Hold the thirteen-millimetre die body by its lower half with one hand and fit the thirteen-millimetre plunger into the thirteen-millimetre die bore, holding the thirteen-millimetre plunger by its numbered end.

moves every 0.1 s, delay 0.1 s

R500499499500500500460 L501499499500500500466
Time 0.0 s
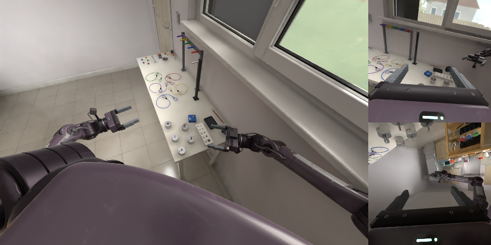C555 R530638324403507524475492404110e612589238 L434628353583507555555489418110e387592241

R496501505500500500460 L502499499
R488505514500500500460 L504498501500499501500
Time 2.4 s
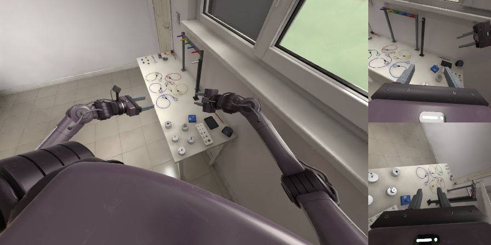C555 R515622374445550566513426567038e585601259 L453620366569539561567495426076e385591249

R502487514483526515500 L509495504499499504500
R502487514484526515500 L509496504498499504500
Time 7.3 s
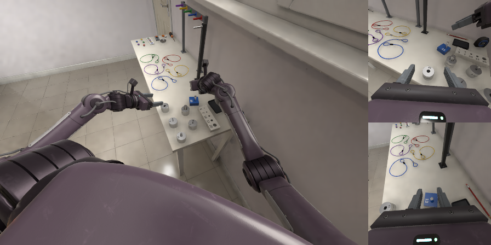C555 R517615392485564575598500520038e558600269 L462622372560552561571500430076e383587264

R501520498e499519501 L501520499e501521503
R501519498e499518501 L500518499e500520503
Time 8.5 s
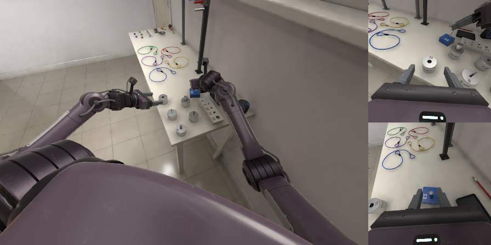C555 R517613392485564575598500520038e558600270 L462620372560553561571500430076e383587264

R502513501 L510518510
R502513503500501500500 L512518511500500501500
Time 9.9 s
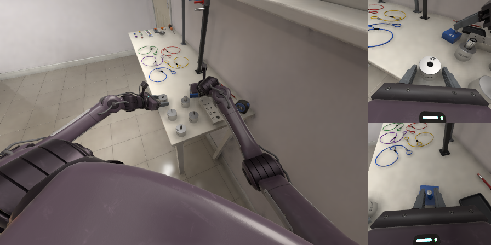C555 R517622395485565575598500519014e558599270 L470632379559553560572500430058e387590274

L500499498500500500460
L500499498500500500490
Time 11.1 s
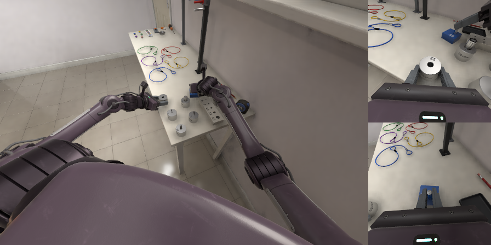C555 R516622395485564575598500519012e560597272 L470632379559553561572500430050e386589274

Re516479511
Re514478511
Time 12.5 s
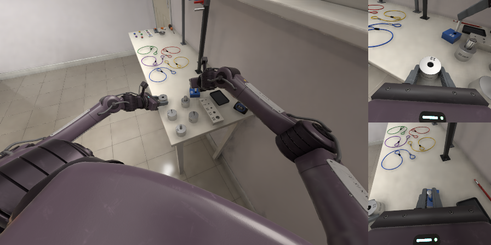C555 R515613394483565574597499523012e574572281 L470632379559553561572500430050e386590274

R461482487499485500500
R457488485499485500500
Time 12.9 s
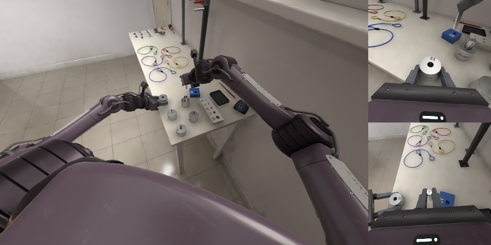C555 R499605389468566568590500543012e569569284 L470632379559553561572500430050e386590274

R456498485501484501500e479492506
R456502484501484501500e478496504
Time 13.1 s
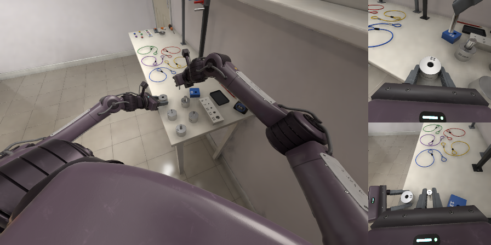C555 R489604387460566563584500554012e565568285 L470632379559553561572500430050e387590274

R459505485501485501500e476499503
R466509487501488501500e478501502
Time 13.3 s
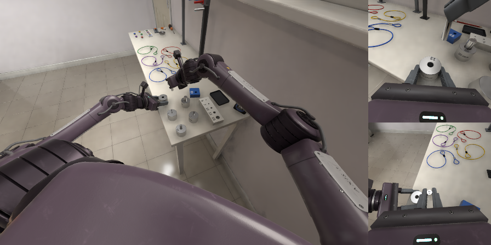C555 R479605384452566558577500564012e561566286 L470632379559553561572500430050e387590274

R475510491501491501500e482502500
R486509494e489502499
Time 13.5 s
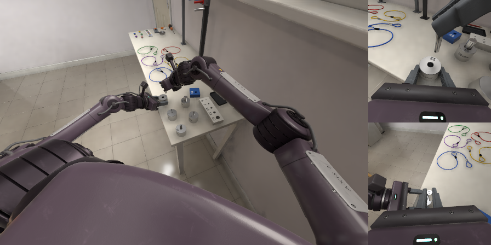C555 R471607381446565553570500571012e557567286 L470632379559553561572500430050e387590274

R495507496
R499503497
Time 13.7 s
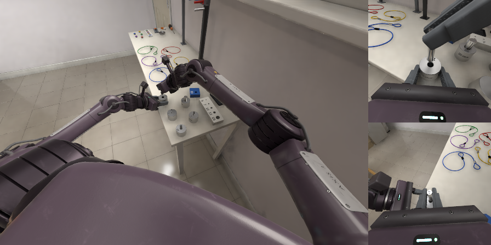C555 R467610380444565551567500574012e555567286 L470632379559553561572500430050e387590274

hold
R501499498
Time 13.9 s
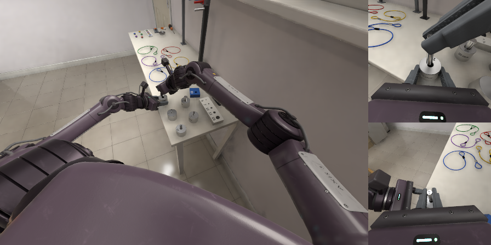C555 R467611380444565551567500574012e554568286 L470632379559553561572500430050e387590274

hold
hold
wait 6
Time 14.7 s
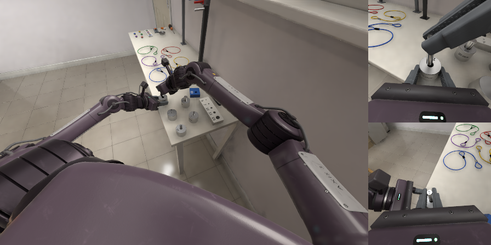C555 R467611380444565551568500574012e554568286 L470632379559553561572500430050e387590274

R502501498
R503502497
R503503497
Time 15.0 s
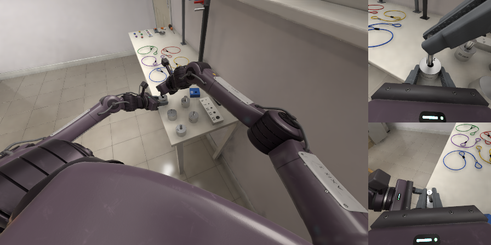C555 R467611380444565551568500574012e555568286 L470632379559553561572500430050e387590274

R502503498
R500503498
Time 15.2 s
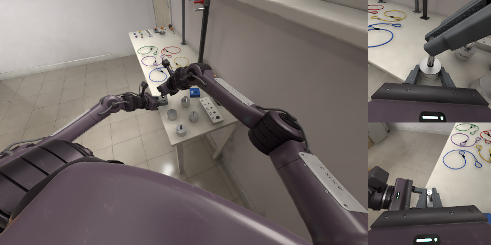C555 R468612380444565551568500574012e555569286 L470632379559553561572500430050e387590274

R500504498
R500506498
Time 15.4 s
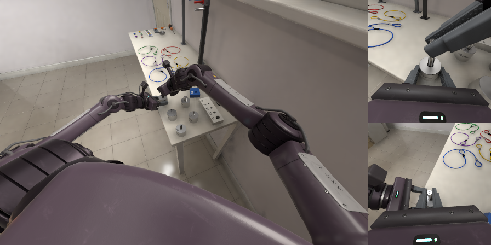C555 R468613380444565551568500574012e555569286 L470632379559553561572500430050e387590274

R501509498
R501510498
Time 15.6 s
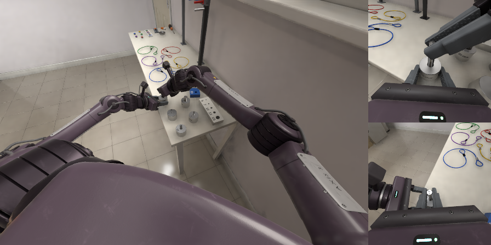C555 R468614380444565551568500574012e555570285 L470632379559553561572500430050e387590274

R501510498
R501510498
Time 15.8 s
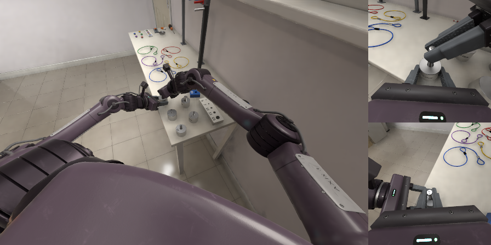C555 R468616379444565551568500574012e555571285 L470632379559553561572500430050e387590274

R501510498
R501508498
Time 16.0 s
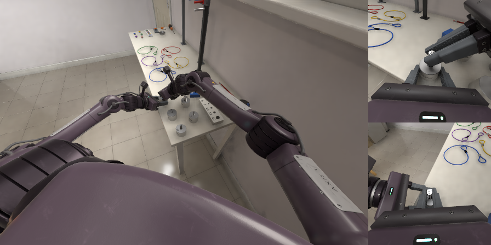C555 R468619379444565551568500574012e555572285 L470632379559553561572500430050e387590274

R501505498
R501502498
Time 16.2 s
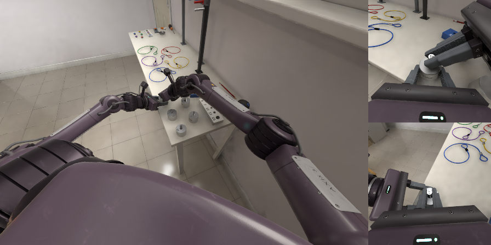C555 R468622379444565552568500574012e554573284 L470632379559553561572500430050e387590274

hold
hold
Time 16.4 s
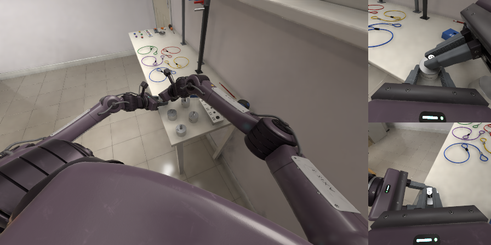C555 R468622380443564552568500574012e554573285 L470632379559553561572500430050e387590274

R501502498500500500526
hold
hold
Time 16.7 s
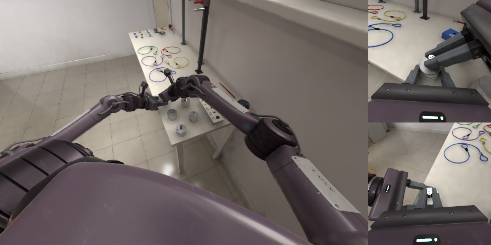C555 R468622380443564552568500574012e554574285 L470632379559553561572500430050e387590274

hold
hold
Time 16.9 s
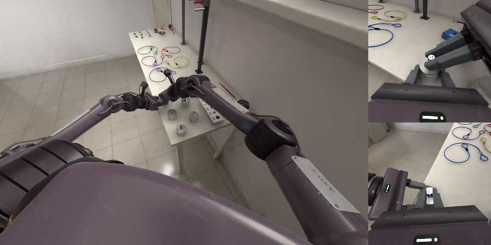C555 R468623379444564552568500574023e554574285 L470632379559553561572500430050e387590274

hold
hold
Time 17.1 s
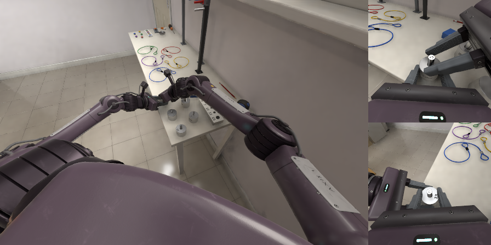C555 R468623379443564552567500574038e554574284 L470632379559553561572500430050e387590274

hold
L500499499500500500526
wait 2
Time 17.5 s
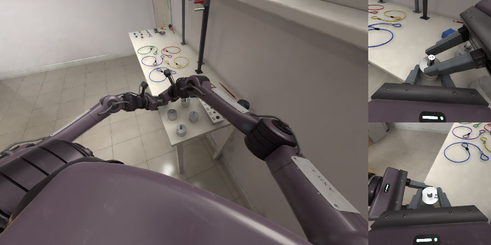C555 R468623379444564552568500574038e554574284 L470632379559553561572500430050e387590274

hold
hold
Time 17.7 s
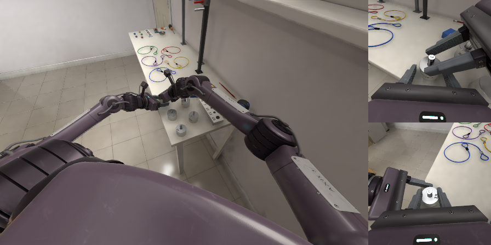C555 R468623379444564552568500574038e554574284 L470632379559554561572500430075e387590274

hold
R501495498 L498497496
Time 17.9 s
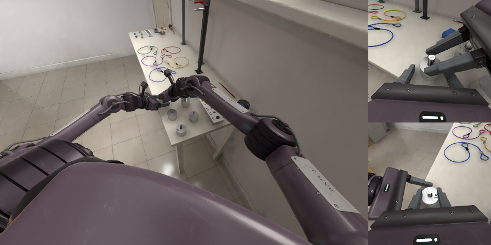C555 R468623379444564552568500574038e554574284 L470632379559554560572500430076e387590274

R502490497 L495494493
R504481495 L490489487
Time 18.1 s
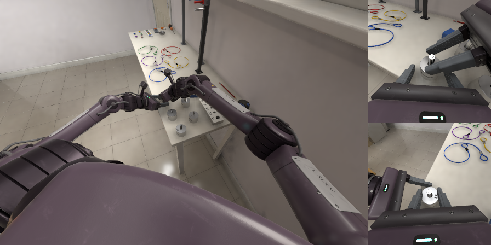C555 R468621379444564552568500574038e555574284 L469631378559554561572500430076e386589274

R506472493 L485483482
R509467491 L482478479e493495476
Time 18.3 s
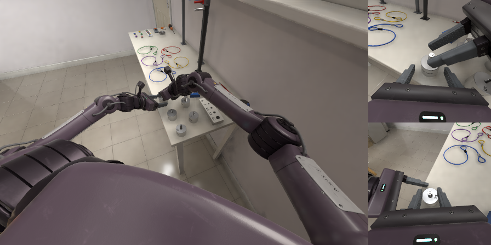C555 R469617378444564552568500574038e556573284 L466628375559554560572500430076e385588271

R510467489 L482475480
R511471490 L485476483
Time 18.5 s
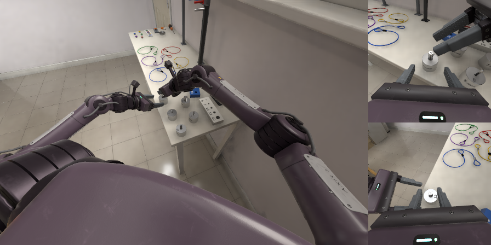C555 R471610377444564552568500574038e560571285 L462624371559553561572500430076e383586265

R510477491 L489479487
R507485493 L493486492
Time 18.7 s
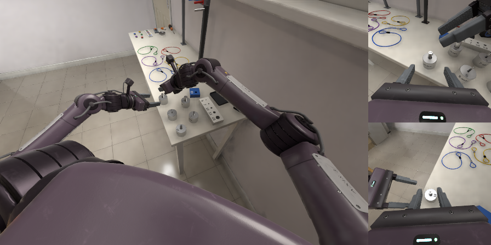C555 R473604375444564552568500574038e563569285 L459619368559553561572500430076e382586261

L497494496
hold
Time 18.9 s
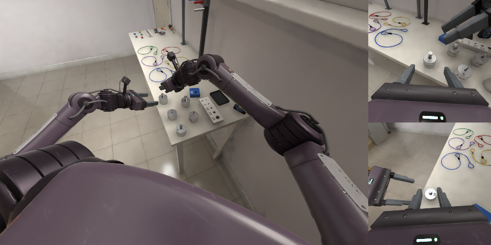C555 R474601374444564552568500574038e565568285 L457616367559554561572500430076e382586258

L501499499
hold
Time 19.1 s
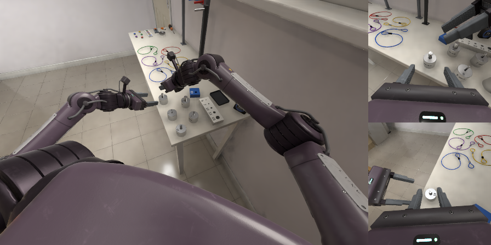C555 R474601374444564552568500574038e566568285 L457616367559554561572500430076e382586258

hold
hold
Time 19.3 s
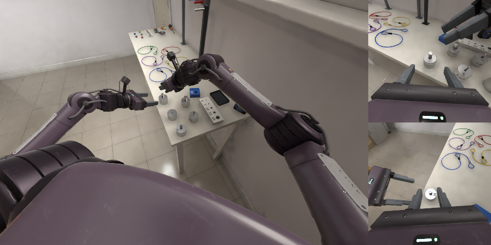C555 R474601374444564552568500574038e566568285 L458616367559554561572500430076e382586258

hold
hold
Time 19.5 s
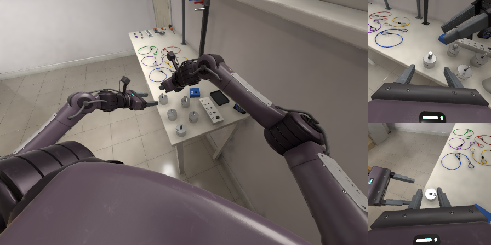C555 R474601374444564552568500574038e566568285 L458616367559554561572500430076e382586258

hold
hold
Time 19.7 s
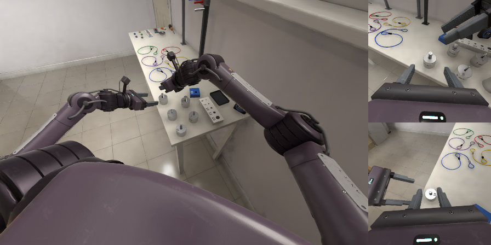C555 R474601374444564552568500574038e566568285 L458616367559554561572500430076e382586258

hold
hold
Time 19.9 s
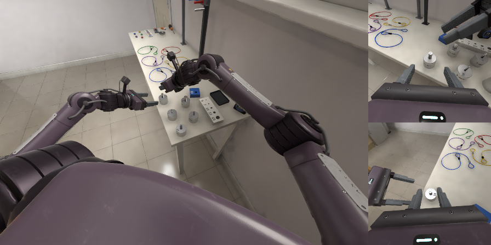C555 R474601374444564552568500574038e566568285 L458616367559554561572500430076e382586258

done
